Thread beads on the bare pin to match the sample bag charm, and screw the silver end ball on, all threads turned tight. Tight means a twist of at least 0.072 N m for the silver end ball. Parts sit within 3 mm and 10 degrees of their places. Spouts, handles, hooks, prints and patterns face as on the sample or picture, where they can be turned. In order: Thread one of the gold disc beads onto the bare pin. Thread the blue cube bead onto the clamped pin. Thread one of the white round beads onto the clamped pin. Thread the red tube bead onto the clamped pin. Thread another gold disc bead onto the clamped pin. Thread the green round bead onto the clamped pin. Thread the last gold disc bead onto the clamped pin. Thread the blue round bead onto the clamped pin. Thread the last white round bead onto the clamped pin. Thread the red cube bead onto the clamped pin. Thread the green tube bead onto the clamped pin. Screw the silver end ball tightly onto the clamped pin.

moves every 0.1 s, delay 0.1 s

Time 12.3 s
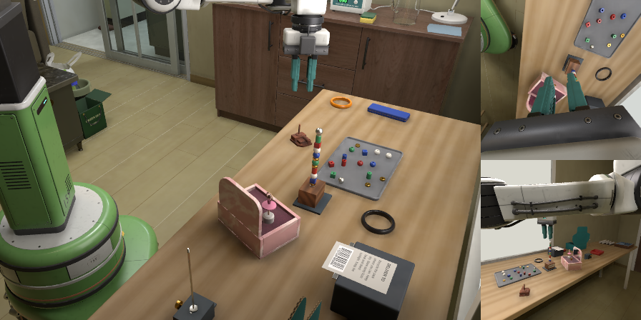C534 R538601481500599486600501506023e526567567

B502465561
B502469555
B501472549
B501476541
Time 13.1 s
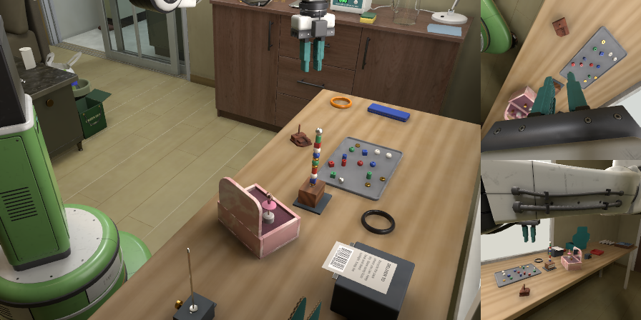C534 R545601505504599486595501531023e511567586

hold
hold
hold
hold
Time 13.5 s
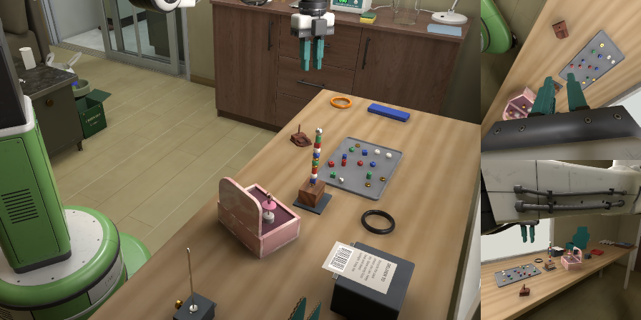C534 R545601506504599486595501531023e511567586

R501501500501502500500
R503503500501504500500
R505506501502508501500
R508509501504512501500
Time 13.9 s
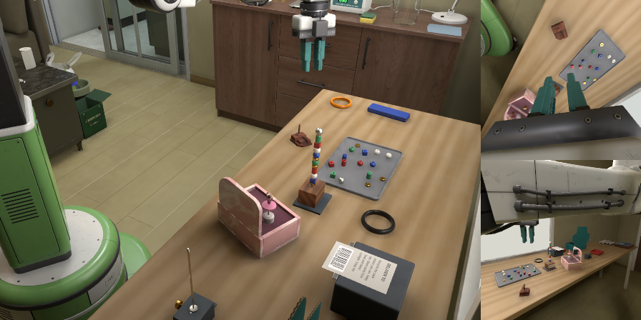C534 R546602506503599488597501525023e511567585

R510512502505515501500e508488494
R512513502506517501500e509482494
R513513502506517500500e509486493
R513514502506517499500e509494491
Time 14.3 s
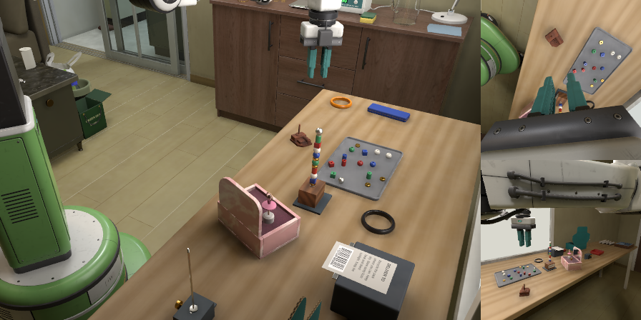C534 R551607506499600496600501502023e515562582

R513514502506518499500e509496491
R513514502506518499500
R514513502506518499500
R514513502506518498500
